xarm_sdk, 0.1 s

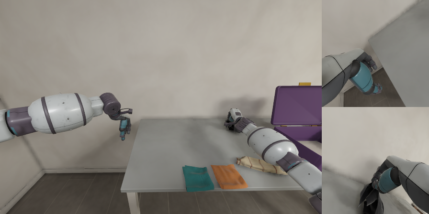R 1075 -573 916, 65 -22 -73, 69 -23 69, 0, tips 21 53 151, 30 67 154, 6 64 153. L 827 221 944, -17 0 -99, -99 3 17, 56, tips 21 -20 153, 30 -96 154, 6 -97 154. Base. Head 0 24. Camera 238 0 1392, 91 0 -41, 0 -100 0
right.set_servo_cartesian([1074.7, -572.6, 915.5, 136.6, 0.2, 71.6])
right.set_gripper_position(0)
right.move_thumb(21.4, 53.4, 151.2)
right.move_index(30.0, 66.5, 153.8)
right.move_middle(6.2, 64.0, 153.1)
left.set_servo_cartesian([827.0, 221.0, 943.6, 170.4, 0.0, -91.6])
left.set_gripper_position(399)
left.move_thumb(21.1, -20.0, 153.0)
left.move_index(29.9, -96.0, 154.4)
left.move_middle(5.6, -96.6, 154.5)
base.move(0.0, 0.0, 0.0)
head.move(0.0, 24.1)

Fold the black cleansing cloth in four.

right.set_servo_cartesian([1065.0, -561.7, 953.7, 140.4, -0.2, 74.1])
right.move_thumb(24.5, 72.5, 143.3)
right.move_index(29.1, 52.1, 147.7)
right.move_middle(6.6, 57.9, 150.0)
left.set_servo_cartesian([827.2, 221.2, 943.4, 170.4, 0.0, -91.6])
left.move_thumb(21.3, -19.7, 153.0)
left.move_index(29.9, -95.8, 154.4)
left.move_middle(5.5, -96.6, 154.3)
base.move(0.0, -0.1, 0.0)
